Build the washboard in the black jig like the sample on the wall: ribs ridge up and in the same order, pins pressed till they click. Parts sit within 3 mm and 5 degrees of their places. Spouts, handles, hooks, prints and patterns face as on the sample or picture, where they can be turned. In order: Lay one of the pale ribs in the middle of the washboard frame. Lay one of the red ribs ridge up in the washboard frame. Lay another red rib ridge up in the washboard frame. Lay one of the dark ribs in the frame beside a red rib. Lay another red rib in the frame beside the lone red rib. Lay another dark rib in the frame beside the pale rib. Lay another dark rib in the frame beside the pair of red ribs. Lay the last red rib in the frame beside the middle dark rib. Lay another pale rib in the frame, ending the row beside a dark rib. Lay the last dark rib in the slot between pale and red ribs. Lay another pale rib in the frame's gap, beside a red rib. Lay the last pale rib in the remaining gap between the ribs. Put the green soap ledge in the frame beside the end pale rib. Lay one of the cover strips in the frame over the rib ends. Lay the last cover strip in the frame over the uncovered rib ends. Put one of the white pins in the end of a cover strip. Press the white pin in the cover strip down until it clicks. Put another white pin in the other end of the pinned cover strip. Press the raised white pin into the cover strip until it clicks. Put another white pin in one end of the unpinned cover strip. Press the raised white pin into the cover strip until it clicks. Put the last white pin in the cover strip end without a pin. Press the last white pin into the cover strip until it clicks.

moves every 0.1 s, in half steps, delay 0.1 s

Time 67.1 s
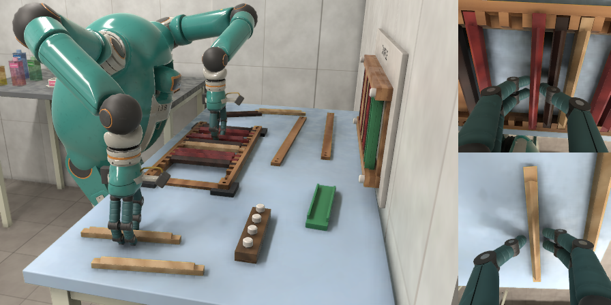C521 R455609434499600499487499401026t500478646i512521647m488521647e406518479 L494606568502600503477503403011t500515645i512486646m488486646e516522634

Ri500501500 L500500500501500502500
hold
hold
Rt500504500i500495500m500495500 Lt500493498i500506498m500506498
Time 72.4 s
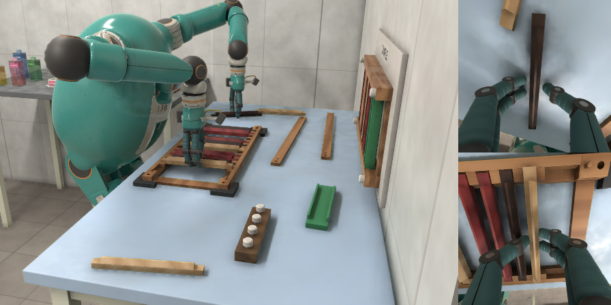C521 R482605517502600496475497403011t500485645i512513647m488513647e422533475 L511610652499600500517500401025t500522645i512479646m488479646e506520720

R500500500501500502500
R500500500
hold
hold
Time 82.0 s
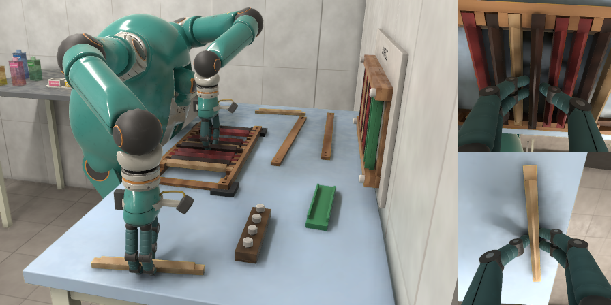C521 R467609409499600500490500400012t500485645i512514647m488514646e429532470 L489606546501600502476503403015t500516645i512484646m488484646e519524609

Rm500492497 L500500500i500499500
R500494500 L500494500
R500486500 L500486500
R501470502 L502472503
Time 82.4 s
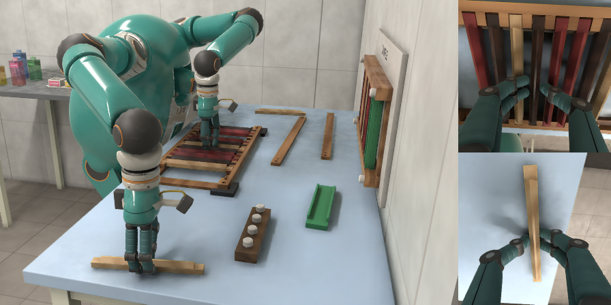C521 R467609409499600500490500400011t500486645i512514646m488514646e429532471 L489605546501600502476503403016t500518645i512484646m488484646e519524609

R503458508 L505464511
R511452529 L517468532498498501500
R520456552500502500500 L530476553
R529468575 L536486565
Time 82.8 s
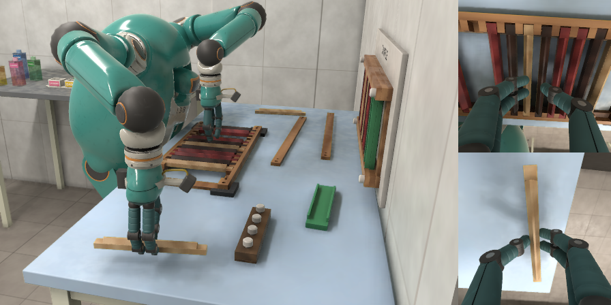C521 R469600413499600500490500401011t500486645i512514646m488514646e427526472 L492598551501600502477502403017t500518645i512483646m488484646e521520614

R533484589502502499500 L536494568
R534494593502502499500 L536500568501498502500
R532498595 L537500567
R531500596502502499500 L538500568502498499500
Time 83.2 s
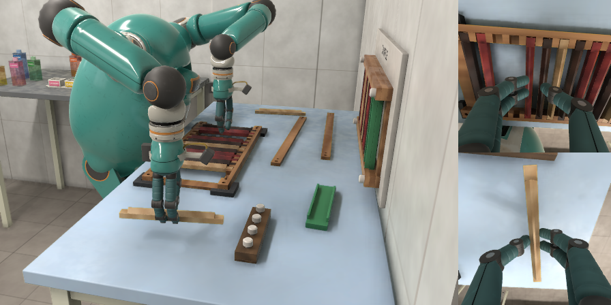C521 R476597433500600499488499401011t500486645i512514646m488514646e421515476 L500597566500600501478501402017t500518645i512483646m488484646e530517628

R530500594502504499500 L538500568e523488567
R528500595 L537500567500498500500e520488569
R528498595502502499500 L536500565
R526500596 L536502568
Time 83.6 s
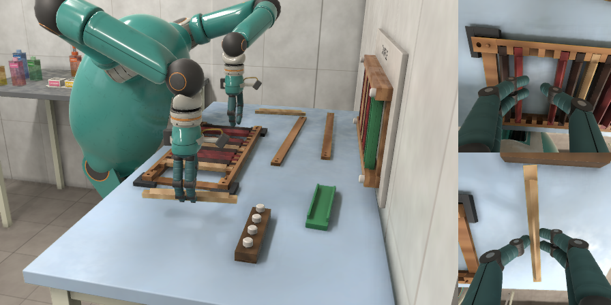C521 R483597454501600499486500401011t500486645i512514646m488514646e418510478 L508597581501600501479501402017t500518645i512483646m488484646e536515643

R524500596502502499500e498504497 L537500570500498500500
R522500597500504500500 L537500567
R520498598 L537500567
R519502597503502500500 L537502567501498502500
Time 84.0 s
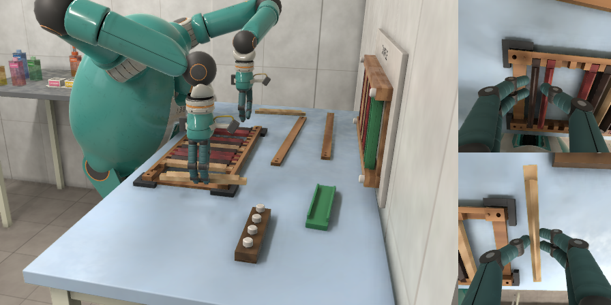C521 R489596475501600499484499401011t500486645i512514646m488514646e418510478 L517597596500600501480501402017t500518645i512483646m488484646e539514661

R519500597 L537500567
R518500598502502499500 L537500567
R516500599500504500500 L537498567502498499500e486496574
R513500598 L536500568e482498571
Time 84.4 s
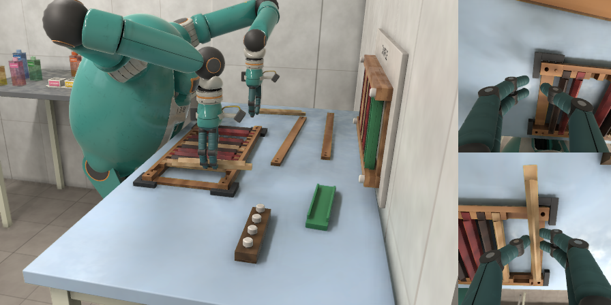C521 R493596497502600500483500401011t500486645i512514646m488514646e423515475 L525597610500600501481501402017t500518645i512483646m488484646e538515678

R513500598502502499500 L536500568500498500500e477500572
R513498598502502499500 L537500567e475502572
R510500601500502500500 L537500567e472504568
R509500599500504500500 L537500567500498500500e469502564
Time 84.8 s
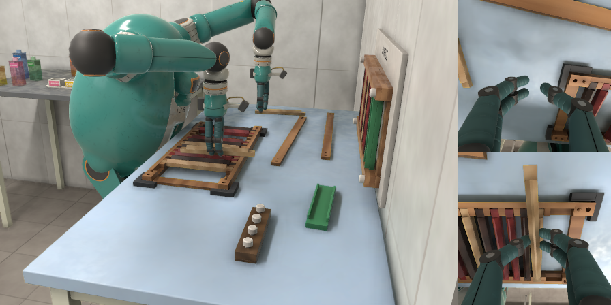C521 R496596519502600500481500402011t500486645i512514646m488514646e435530471 L533597625500600501483501402017t500518645i512483646m488484646e533515695

R507500600 L537500567
R505500601 L537500567500498500500
R505502601500502500500 L536502568
R505500601e618538556 L536500568
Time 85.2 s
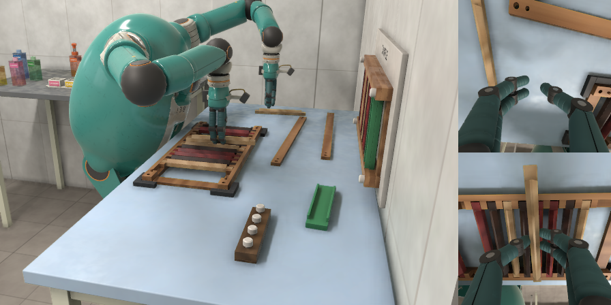C521 R498596541503600500480500402011t500486645i512514646m488514646e459545474 L541597640500600500484500401017t500518645i512483646m488484646e526516708

R501500602502502499500 L537500567500498500500
R499498603502504499500e609510578 L537504567
R498500602e600494586 L536510565
R497504593500502500500e584488585 L528518554500498500500
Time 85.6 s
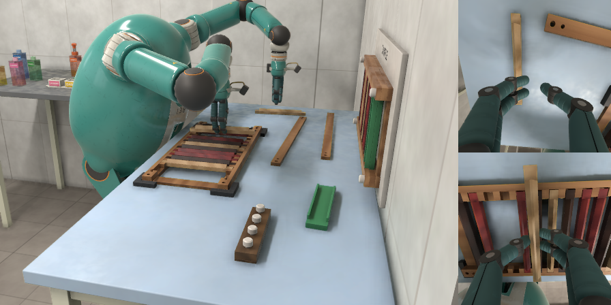C521 R498596564504600500478501403011t500486645i512514646m488514646e484551489 L550598655499600500485500401017t500518645i512483646m488484646e519518719

R497506583e568480579 L520522535
R497512566502502499500e548490561 L510520518
R499516544 L505516507
R499518523 L501510502
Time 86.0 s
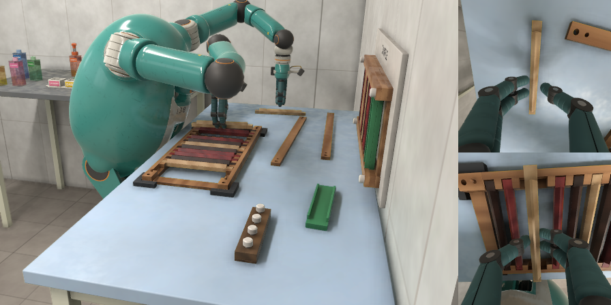C521 R498598580504600499476500403011t500486645i512514646m488514646e500548506 L553602662499600500486500401017t500518645i512483646m488484646e516520722

R499516508 L500506500
R500510503
R500504500
hold
